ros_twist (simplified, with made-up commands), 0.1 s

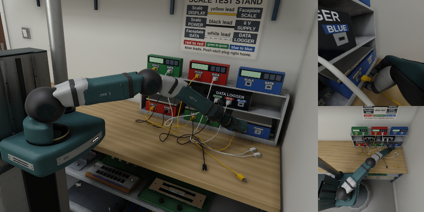R 585 667 59, -7 72 -69, 100 9 -1, 4, tips 16 34 124, 15 61 126, 7 45 63. Base. Camera 654 -455 584, -39 84 -37, 90 44 5

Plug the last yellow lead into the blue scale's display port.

twist: {linear: {x: 0.002, y: 0.009, z: 0.000}, angular: {x: 0.00, y: 0.00, z: 0.00}}
gripper: {position: 0.000}
thumb: {thumb_x: 0.000, thumb_y: 0.000, thumb_z: 0.000}
index: {index_x: 0.000, index_y: 0.000, index_z: 0.000}
middle: {middle_x: 0.000, middle_y: 0.000, middle_z: 0.000}
cmd_vel: {linear: {x: 0.000, y: 0.000}, angular: {z: 0.00}}
